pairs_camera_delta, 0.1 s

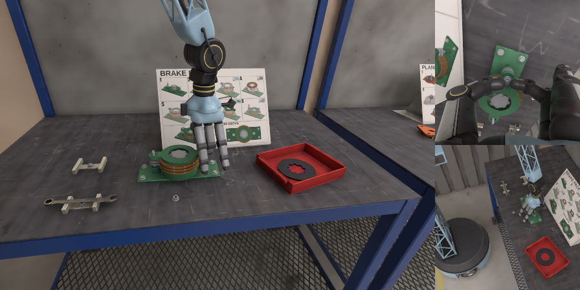R -46 13 728, -5 87 49, 40 46 -79, 6, tips 0 -16 157, 30 104 173, 0 14 159, -30 95 176. Base. Camera 447, 4 -87 -49

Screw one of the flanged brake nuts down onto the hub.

position x=+0 y=+3 z=+0 rotation rx=+0.1 ry=-2.6 rz=-1.5 grip=+1 thumb thumb_x=+0 thumb_y=-1 thumb_z=+0 index index_x=+0 index_y=+1 index_z=+0 middle middle_x=+0 middle_y=+2 middle_z=+1 ring ring_x=+0 ring_y=+0 ring_z=-1 | base forward=+0 left=+0 turn_left=+0.0
